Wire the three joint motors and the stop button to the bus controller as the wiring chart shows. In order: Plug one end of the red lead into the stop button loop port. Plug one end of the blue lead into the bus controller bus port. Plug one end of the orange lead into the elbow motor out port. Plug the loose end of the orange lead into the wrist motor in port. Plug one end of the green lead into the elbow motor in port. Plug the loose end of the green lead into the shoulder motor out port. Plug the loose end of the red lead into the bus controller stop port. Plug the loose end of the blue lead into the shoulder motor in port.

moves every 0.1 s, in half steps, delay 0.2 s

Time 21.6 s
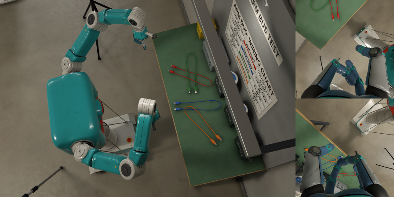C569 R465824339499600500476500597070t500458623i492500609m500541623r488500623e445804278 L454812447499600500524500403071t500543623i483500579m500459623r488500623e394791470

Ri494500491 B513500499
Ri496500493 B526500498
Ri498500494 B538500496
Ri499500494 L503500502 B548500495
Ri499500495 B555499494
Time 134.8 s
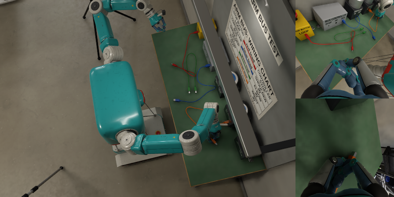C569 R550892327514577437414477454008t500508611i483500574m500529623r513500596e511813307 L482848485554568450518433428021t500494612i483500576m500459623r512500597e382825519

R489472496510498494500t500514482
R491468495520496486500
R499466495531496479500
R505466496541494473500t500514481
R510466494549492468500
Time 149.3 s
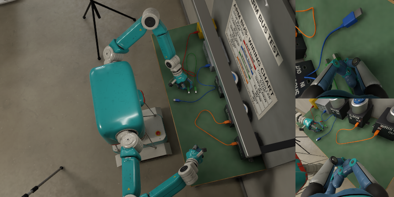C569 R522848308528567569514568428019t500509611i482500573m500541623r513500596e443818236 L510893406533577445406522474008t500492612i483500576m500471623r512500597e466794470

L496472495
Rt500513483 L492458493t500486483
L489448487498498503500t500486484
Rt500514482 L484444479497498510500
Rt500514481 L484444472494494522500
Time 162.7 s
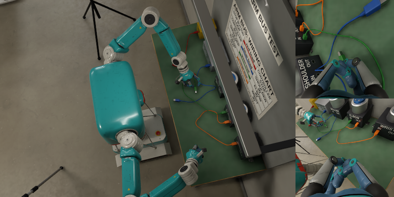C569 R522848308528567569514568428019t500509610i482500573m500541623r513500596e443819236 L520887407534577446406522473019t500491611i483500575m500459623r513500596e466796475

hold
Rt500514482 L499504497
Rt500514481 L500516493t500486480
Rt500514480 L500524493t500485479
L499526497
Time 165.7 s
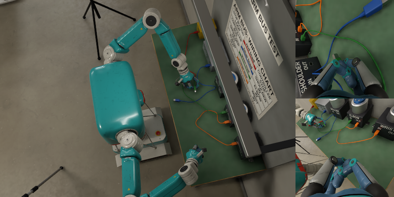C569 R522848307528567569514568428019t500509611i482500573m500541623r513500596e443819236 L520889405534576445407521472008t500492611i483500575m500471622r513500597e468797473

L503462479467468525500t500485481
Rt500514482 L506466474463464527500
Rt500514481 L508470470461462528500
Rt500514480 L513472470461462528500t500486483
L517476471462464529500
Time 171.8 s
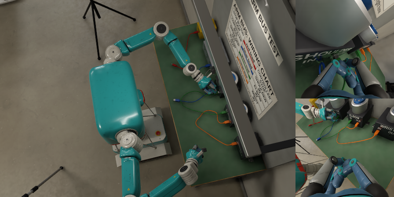C569 R522848307528567569514568428019t500509610i482500573m500541623r513500596e443818236 L555882394572534439527406479008t500492611i483500575m500470622r513500597e477840482

Rt500514482 Lt500486481m500489500
Rt500514481 Lt500485480m500492501
Rt500514480 Lm500497501
Lt500486482m500499501
Rt500513483 Lm500499502
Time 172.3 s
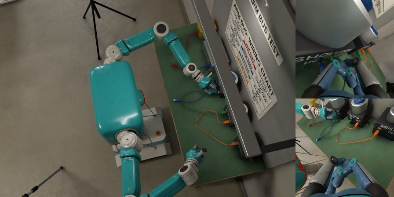C569 R522848307528567569514568428019t500509610i482500573m500541623r513500596e443818236 L556882394572534440527406479019t500492611i483500575m500459622r513500597e477840482

Lm500499502
Rt500514482 Lt500485480m500499502
Rt500514481 Lt500485479m500499501
Rt500514480 Lm500500499
Lt500486482m500500498
Rt500513483 L498496496504500500500m500498497
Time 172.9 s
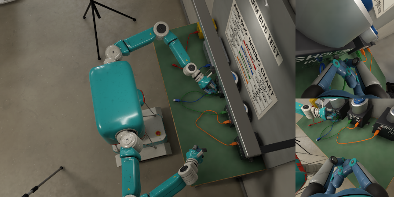C569 R522848307528567569514568428019t500509611i482500573m500541623r513500596e443818236 L556882394572534440527406479020t500492611i483500575m500458625r513500597e477840482

L485496489520502505500m500500498
Rt500514482 L475494483537504508500t500485480m500499499
Rt500514481 L471496486546504508500m500499501
Rt500514480 L478500494543502509500t500486482m500500501
L492504502531502507500
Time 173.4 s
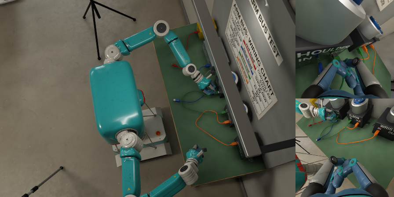C569 R522848308528567569514568428019t500509611i482500573m500541623r513500596e443818236 L553882392570545444529411465019t500491611i483500575m500459622r513500597e478827476

Rt500514483 L505504503516502505500
L514502504506500501500t500486480
Rt500514482 L520496502t500485479
Rt500514481 L520496502
Rt500514480 L520496505t500486482
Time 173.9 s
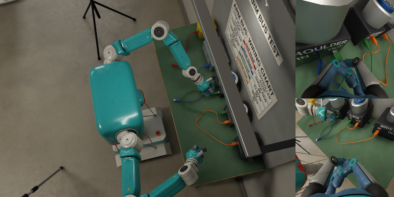C569 R522848307528567569514568428019t500509611i482500573m500541623r513500596e443818236 L552884392566560455532423445019t500492611i483500575m500459623r513500596e478809461

L518496508
Rt500513483
Lt500486481
Rt500514482
Rt500514481 Lt500487483
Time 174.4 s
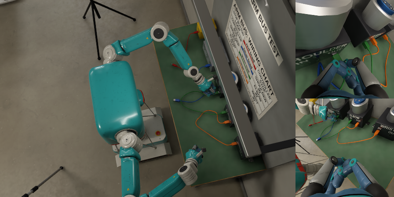C569 R521848307528567569514568428019t500509611i482500573m500541623r513500596e443818236 L554883392566560455533423445019t500491609i483500574m500459623r513500596e478809459

Rt500514480
L511500504t500486482
Rt500513483 Lt500486481
hold
Rt500514482 L509500508t500487483
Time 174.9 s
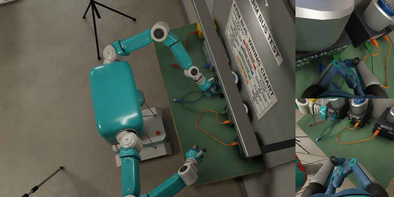C569 R522848307528567569514568428019t500509610i482500573m500541623r513500596e443818236 L554883392566560455533423445018t500491609i483500574m500459623r513500596e478809459

Rt500514481
Rt500514480 L510500511t500486482
L510500511t500486481
Rt500514483 L510500511
Lt500486483
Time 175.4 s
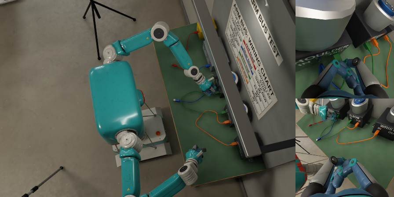C569 R522848307528567569514568428019t500509610i482500573m500541623r513500596e443818236 L554883393566560455533423445019t500491609i483500574m500459623r513500596e478809460

Rt500514482
Rt500514481 Lt500486482
Rt500514480 Lt500486481
Lt500486480
Rt500513483 L505496507
L489488510t500486483
Rt500514482 L476478514500498500500
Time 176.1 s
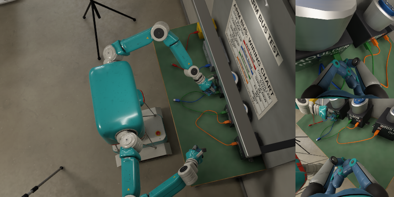C569 R522848307528567569514568428019t500509610i482500573m500541623r513500596e443818236 L554883393566560455533423445019t500491610i483500574m500459623r513500596e478809460

Rt500514481 L466470515499496502500
Rt500514480 L465464524499484502500t500486481
L466462534497468505500t500485480
Rt500513483 L471460541497452510500e473452498
L478460550497440512500t500486483e473448479
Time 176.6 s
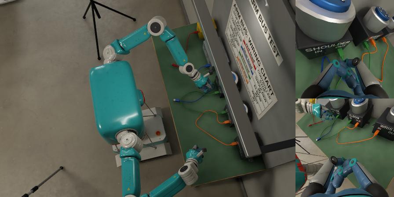C569 R522848308528567569514568428019t500509610i482500573m500541623r513500596e443818236 L547876400570561463541423451019t500491611i483500574m500459623r513500596e473800465

Rt500514482 L478464554496434514500e474446466
Rt500514481 L475466555498432515500t500486482e474450462
Rt500514480 L471470557501432519500t500486481
L467474557500434523500t500485480
Rt500514483 L464476558499434525500
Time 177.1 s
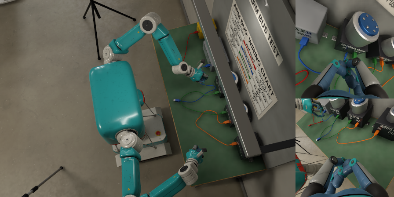C569 R522848307528567569514568428019t500509610i482500573m500541623r513500596e443818236 L540867415571571506571431486019t500492611i483500574m500459623r513500596e466787458

L463482559498436527500t500486483
Rt500514482 L461488558499438530500
Rt500514481 L458492556497438533500t500486482
Rt500514480 L457498554495440536500t500486481e509512505
L458506552494442538500t500485480e514518508
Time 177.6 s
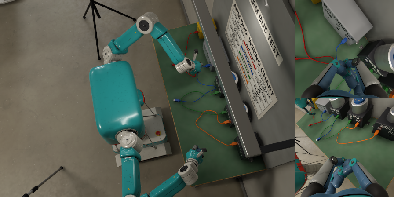C569 R522848307528567569514568428019t500509611i482500573m500541623r513500596e443818236 L529864432536585538581451533019t500492612i483500574m500459623r513500596e464785458

Rt500513483 L457514549492444542500t500485479e521530515
L459520546489446542500e526540522
Rt500514482 L462526541485450545500t500486483e529550526
Rt500514481 L465532533483454545500e529558529
Rt500514480 L466538526478456545500t500486482e531564530
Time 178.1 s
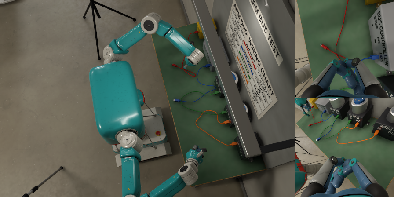C569 R522848307528567569514568428019t500509611i482500573m500541623r513500596e443818236 L517868445481592534565486575019t500491611i483500574m500459623r513500596e469793463

L466542519474458548500t500486481e528570531
Rt500513483 L470544512474464545500t500485480
L473544510475470539500
Rt500514482 L479534508481480528500t500486483
Rt500514481 L484522507489490515500
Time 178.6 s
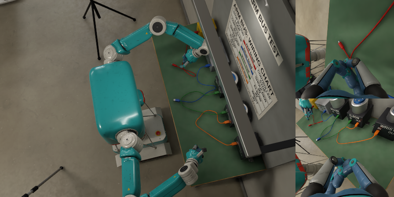C569 R522848307528567569514568428019t500509611i482500573m500541623r513500596e443818236 L508879448438578500532526591019t500491611i483500574m500459623r513500596e476812471

Rt500514480 L489512503496494507500t500486482
L495504501499498502500t500486481
Rt500514483 Lt500485480
Lt500485479
Rt500514482 L498496499
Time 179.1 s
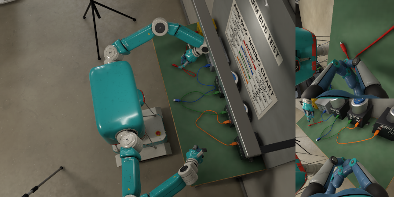C569 R522848307528567569514568428019t500509611i482500573m500541623r513500596e443818236 L506883449432573492525532591019t500492611i483500574m500459623r513500596e477817473

Rt500514481 L489502503t500486483
Rt500514480 L474512513
L466520519t500486482
Rt500513483 L463524520t500486481
L473520514t500485480
Rt500514482 L487510506
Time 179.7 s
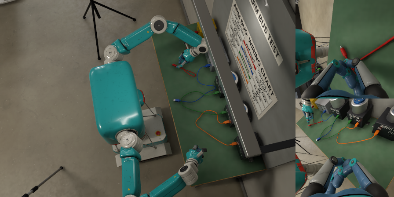C569 R522848308528567569514568428019t500509610i482500573m500541623r513500596e443818236 L500886452432573493525532591019t500492612i483500574m500459623r513500596e474816479

Rt500514481 Lt500486483
Rt500514480
L498496499t500486482
Rt500513483 L497502501t500486481
L496514502t500485480
Rt500514482 L495524504t500485479e501522510
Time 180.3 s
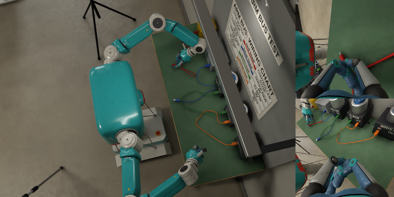C569 R522848308528567569514568428019t500509610i482500573m500541623r513500596e443818236 L498889453432573493525532591019t500492612i483500574m500459623r513500596e473816481

Rt500514481 L495526504502498501500e503528511
Rt500514480 L496518502t500486483e502522508
L498508499500500500500
Rt500514483 Lt500486482
Lt500486481
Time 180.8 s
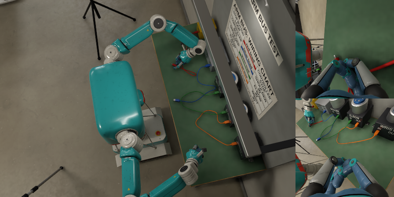C569 R522848307528567569514568428019t500509610i482500573m500541623r513500596e443818236 L497894454432573493524532592019t500491611i483500575m500459623r513500596e474821483

Rt500514482 Lt500485479
Rt500514481 Lt500488485m500508501
Rt500514480 Lt500486482m500506502
Lm500515497
Rt500513483 Lm500515496
Lt500486481m500515496
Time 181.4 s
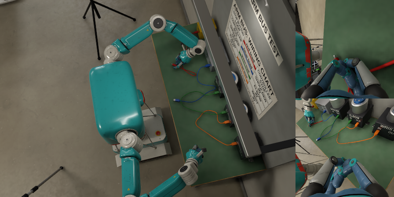C569 R522848307528567569514568428019t500509610i482500573m500541623r513500596e443818236 L497894454433574492525532591014t500492611i483500575m500464624r513500597e474820483

Rt500514482 Lt500485479m500514495
Rt500514481 Lt500485480m500514495
Rt500514480 Lt500486482
hold
Rt500513483 Lt500485481
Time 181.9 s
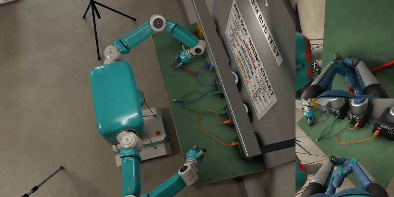C569 R522848307528567569514568428019t500509611i482500573m500541623r513500596e443818236 L497894454433574492525532591008t500492611i483500575m500471622r513500597e474820483

hold
Rt500514482
Rt500514481 Lt500486483
Rt500514480
L497500501
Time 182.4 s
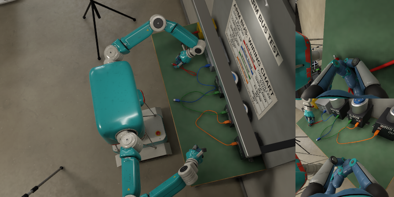C569 R522848307528567569514568428019t500509611i482500573m500541623r513500596e443818236 L497894454433574492525532591008t500492611i483500575m500471622r513500597e474820483

Rt500514483 L496496500t500486481
L494488499
Rt500514482 L492476498t500485481
Rt500514481 L492466498500502493500t500486483
Rt500514480 L496460500500506479500
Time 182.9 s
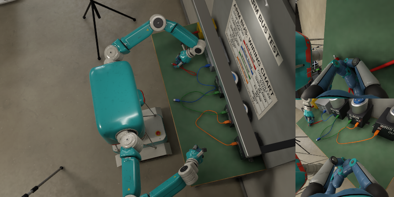C569 R522848308528567569514568428019t500509611i482500573m500541623r513500596e443818236 L496893454432573492524532592008t500492611i483500575m500471622r513500597e473819483

L500456504500510465500e463440524
Rt500513483 L507454508499514453500t500485481e450434531
L513456510500518449500e443440534
Rt500514482 L517460510499522446500e443452534
Rt500514481 L522462510499524446500t500486483e442458531
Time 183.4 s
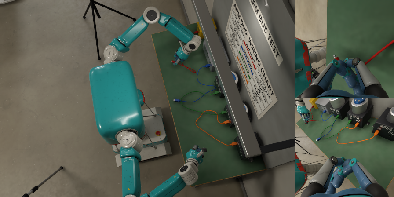C569 R522848307528567569514568428019t500509611i482500573m500541623r513500596e443818236 L498883455456590497540523589008t500492612i483500575m500471622r513500597e462804490

Rt500514480 L523464511501526447500
L528466512501528450500
Rt500513483 L531472514501530450500t500486481
L533478515503534451500t500485480
Rt500514482 L535482516505536452500
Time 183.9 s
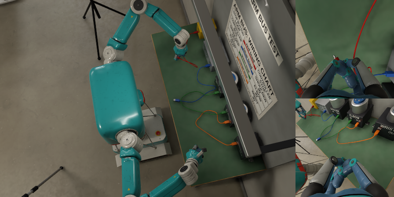C569 R522848307528567569514568428019t500509610i482500573m500541623r513500596e443818236 L506874458503600502566496575007t500492612i483500575m500471622r513500597e448797499

Rt500514481 L537488517504536454500t500486482e462506529
Rt500514480 L536496518504538454500
L534500517506538455500
Rt500513483 L531506518506538457500t500485481
L529508517506540457500t500485480
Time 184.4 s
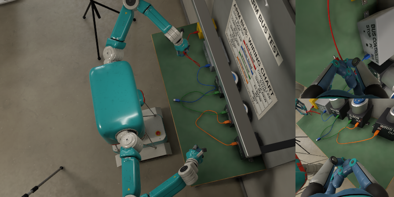C569 R522848307528567569514568428019t500509610i482500573m500541623r513500596e443818236 L517871463546589497578461549008t500492612i483500575m500471622r513500597e438800507

Rt500514482 L528510516506542457500
Rt500514481 L524512514508542458500t500486482
Rt500514480 L525514512508544458500t500486483
L523514511507544460500
Rt500514483 L519516511509546461500t500485481
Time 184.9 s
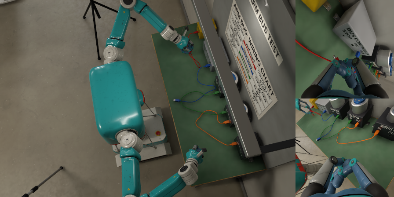C569 R522848307528567569514568428019t500509611i482500573m500541623r513500596e443818236 L525874466572566479569430517008t500492611i483500575m500471622r513500597e431811515

L516516509508546463500
Rt500514482 L510518506510546464500
Rt500514481 L510518503508542467500t500486483
Rt500514480 L512516503507538472500
L514512504505528480500t500486482
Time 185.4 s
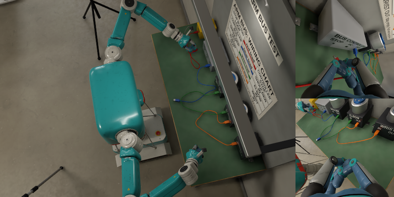C569 R522848307528567569514568428019t500509611i482500573m500541623r513500596e443818236 L530879468576543451542410486007t500492611i483500575m500471622r513500597e430825520

Rt500513483 L511506502502516489500
L506500501500506496500t500485480
Rt500514482
Rt500514481 Lt500486482
Rt500514480
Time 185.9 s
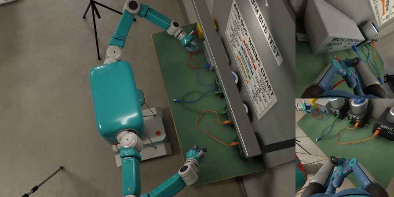C569 R522848307528567569514568428019t500509611i482500573m500541623r513500596e443818236 L533882468571535439527406477008t500492611i483500575m500471622r513500597e433829519

hold
Rt500513483 Lt500485481
Lt500485480
Rt500514482
Rt500514481 Lt500486482
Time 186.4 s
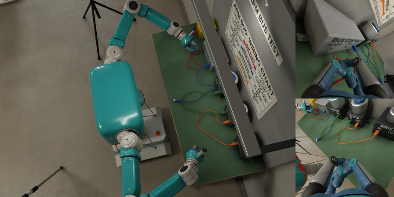C569 R522848307528567569514568428019t500509610i482500573m500541623r513500596e443818236 L533882468571535439527406477007t500492612i483500575m500471622r513500597e433830519

Rt500514480
hold
Rt500514483 Lt500485481
Lt500485480
Rt500514482 L500498500499502497500
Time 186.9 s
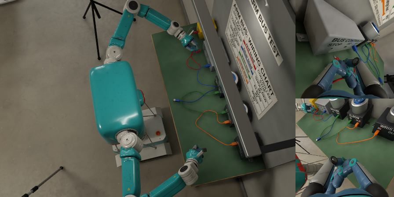C569 R522848307528567569514568428019t500509610i482500573m500541623r513500596e443818236 L533882468571535439527406477007t500492612i483500575m500471622r513500597e433829519

Rt500514481 L505500503501508494500t500486482
Rt500514480 L509500505501516491500
L510498506501518491500
Rt500513483 L510500503501518491500t500485481
L505498503501510494500t500485480
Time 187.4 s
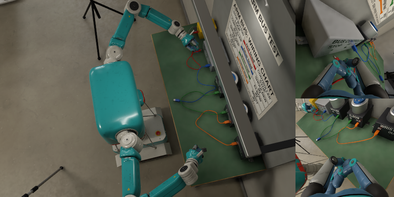C569 R522848307528567569514568428019t500509610i482500573m500541623r513500596e443818236 L534882469567532433520405475008t500492612i483500575m500471622r513500597e436832519

Rt500514482
Rt500514481 Lt500486482
Rt500514480
hold
Rt500513483 Lt500485481
